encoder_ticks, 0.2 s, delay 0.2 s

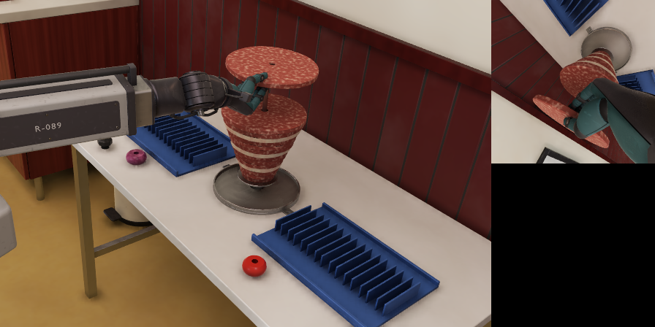R joints 32 91 19 53 -33 124, 694 -304 358, 94 -10 32, 33 -1 -95, 9, tips 15 35 123, 21 58 122, 5 59 123, -12 58 119, -27 55 107. Torso joints 632. Base. Camera -418 -869 886, 76 40 -52, 51 -86 7
2416,3081,19,2655,1677,3460,9,15,35,123,21,58,122,5,59,123,-12,58,119,-27,55,107,632,0,0,2048

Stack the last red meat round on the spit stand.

2405,3057,11,2672,1708,3421,0,21,73,100,20,40,115,5,47,118,-12,53,118,-27,55,107,632,0,0,2048
